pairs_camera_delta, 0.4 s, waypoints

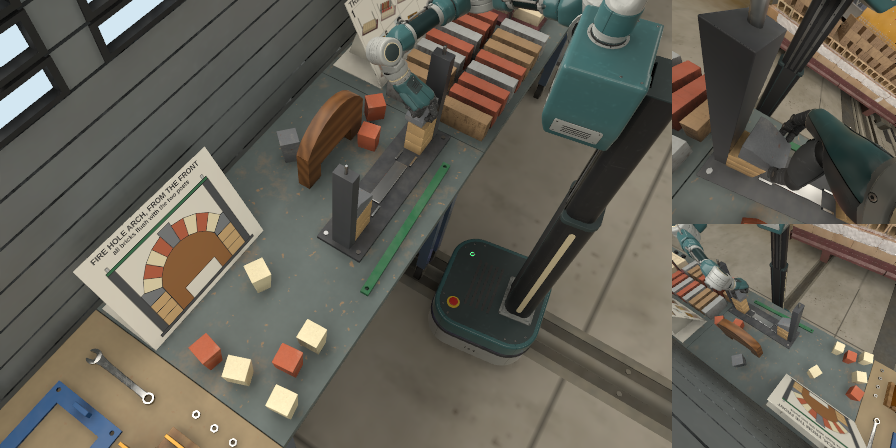R 228 -312 1561, 7 40 92, 83 49 -27, 49, tips 16 14 124, 25 79 126, 6 78 125, -10 43 56, -22 42 51. Base. Camera 1369, 1 -51 -86

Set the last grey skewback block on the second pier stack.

position x=+4 y=+4 z=+4 rotation rx=+0.1 ry=+0.2 rz=-0.7 grip=-15 thumb thumb_x=+4 thumb_y=+39 thumb_z=-12 index index_x=-2 index_y=-21 index_z=-4 middle middle_x=-1 middle_y=-20 middle_z=-6 ring ring_x=+0 ring_y=-1 ring_z=+0 little little_x=+0 little_y=+0 little_z=+0 | base forward=+0 left=+0 turn_left=+0.0
